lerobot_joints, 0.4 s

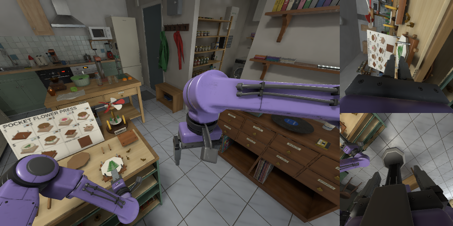R joints 152 41 67 119 -7 -108 102, 340 -114 1227, 0 0 -100, 0 -100 0, 94. L joints 95 21 34 116 -38 140 7, 501 229 921, 86 48 -16, -14 -8 -99, 14. Torso joints 802. Camera 138 -12 1536, 81 -11 -57, -14 -99 0
{"right_j1.pos": 151.7, "right_j2.pos": 41.0, "right_j3.pos": 66.5, "right_j4.pos": 118.8, "right_j5.pos": -7.3, "right_j6.pos": -107.7, "right_j7.pos": 101.7, "right_grip.pos": 100, "left_j1.pos": 95.4, "left_j2.pos": 20.9, "left_j3.pos": 33.6, "left_j4.pos": 116.1, "left_j5.pos": -37.9, "left_j6.pos": 139.5, "left_j7.pos": 7.3, "left_grip.pos": 15, "t1.pos": 802.4}

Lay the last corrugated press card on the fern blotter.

{"right_j1.pos": 151.7, "right_j2.pos": 40.7, "right_j3.pos": 66.6, "right_j4.pos": 118.7, "right_j5.pos": -7.3, "right_j6.pos": -107.6, "right_j7.pos": 101.8, "right_grip.pos": 100, "left_j1.pos": 105.4, "left_j2.pos": 37.6, "left_j3.pos": 33.1, "left_j4.pos": 125.6, "left_j5.pos": -35.8, "left_j6.pos": 126.6, "left_j7.pos": 6.3, "left_grip.pos": 24, "t1.pos": 802.6}
